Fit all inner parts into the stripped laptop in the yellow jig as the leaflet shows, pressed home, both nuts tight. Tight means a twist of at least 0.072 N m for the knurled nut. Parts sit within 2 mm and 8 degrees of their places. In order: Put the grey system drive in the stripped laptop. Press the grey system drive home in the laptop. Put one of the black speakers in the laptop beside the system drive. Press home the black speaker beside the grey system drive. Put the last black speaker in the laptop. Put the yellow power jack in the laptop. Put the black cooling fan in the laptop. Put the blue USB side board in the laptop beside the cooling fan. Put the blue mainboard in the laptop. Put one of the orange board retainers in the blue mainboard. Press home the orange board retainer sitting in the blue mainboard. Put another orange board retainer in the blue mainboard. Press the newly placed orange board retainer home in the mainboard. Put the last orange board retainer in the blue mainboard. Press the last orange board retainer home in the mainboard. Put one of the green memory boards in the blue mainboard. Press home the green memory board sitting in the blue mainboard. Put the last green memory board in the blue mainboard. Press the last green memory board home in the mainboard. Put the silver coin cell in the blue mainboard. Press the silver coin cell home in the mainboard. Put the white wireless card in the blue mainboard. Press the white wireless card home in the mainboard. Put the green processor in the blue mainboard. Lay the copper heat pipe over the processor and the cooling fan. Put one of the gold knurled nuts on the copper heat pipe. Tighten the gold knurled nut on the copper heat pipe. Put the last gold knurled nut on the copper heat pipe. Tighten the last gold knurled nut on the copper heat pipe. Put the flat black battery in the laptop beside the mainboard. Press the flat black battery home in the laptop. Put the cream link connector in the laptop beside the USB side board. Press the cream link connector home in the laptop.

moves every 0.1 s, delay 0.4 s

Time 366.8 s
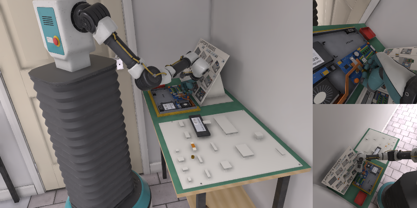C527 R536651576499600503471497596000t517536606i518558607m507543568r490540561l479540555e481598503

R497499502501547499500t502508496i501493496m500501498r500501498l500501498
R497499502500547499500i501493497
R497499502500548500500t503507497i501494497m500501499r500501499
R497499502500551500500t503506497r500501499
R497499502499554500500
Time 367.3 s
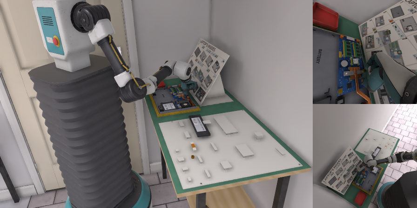C527 R536651576501600503555497584000t516536606i518558607m507543564r490541557l478541552e462607500

R498500503499556500500i501494497
R498500503499558500500
R498499504499558500500
R499499504499548499500t501503499i501497499
R499499503499525499500t500501500i500499500
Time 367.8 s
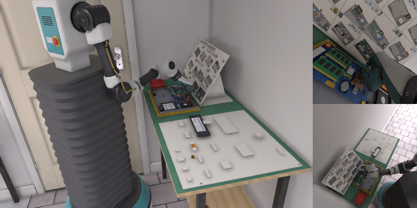C527 R535651575503600501600497496001t517536606i518558607m507545563r490543556l478542551e448612523

Rt500498500i500502500
Rt500496501i499503499
hold
Rt500498500i500501500
R500498501500490500500m500499503r500499502l500499502
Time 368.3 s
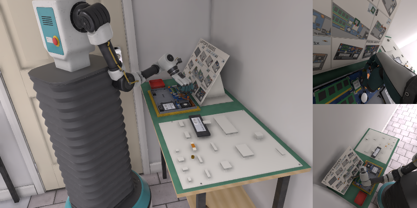C527 R534651576503600498578496437001t517536606i518559608m507545563r490543556l478542551e453609539

R500498500500468500500t501499500i500501501m500499507r500499504l500499503
R500499499500450500500m500499509r500497505l501497504
R499498498500443500500r500499506l501499505
R499498499500443499500m500500504
R500498500501445499500m500500503r500500504l500500503
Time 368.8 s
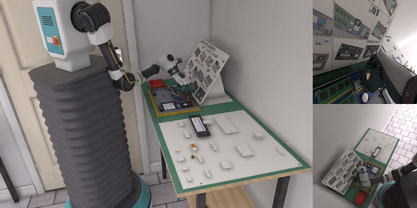C527 R535651576503600499585497447005t517533606i518562608m507544564r490542557l478541552e450610535

R500498501501448500500
R500498502501450500500r500500502l500500502
R500498502500453500500
R500498501500454500500
R500498501501454500500
